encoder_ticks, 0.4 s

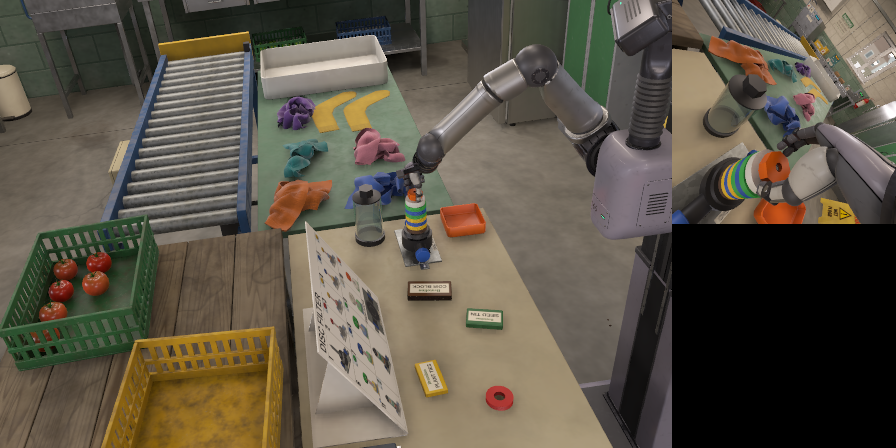R joints 147 -6 -9 105 -42 -41 108, 495 -278 176, 1 0 -100, 18 -98 0, 46, tips 13 10 105, 19 68 105, 5 68 105, -9 34 55. Torso joints 772. Base. Camera 750 1170 1093, -2 -83 -56, -99 10 -10
3721,1982,1946,3239,1573,1583,3274,46,13,10,105,19,68,105,5,68,105,-9,34,55,772,0,0,2048

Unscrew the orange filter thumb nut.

3523,2003,1891,2883,1893,1097,3604,41,13,13,105,19,65,105,5,64,105,-9,33,55,772,0,0,2048
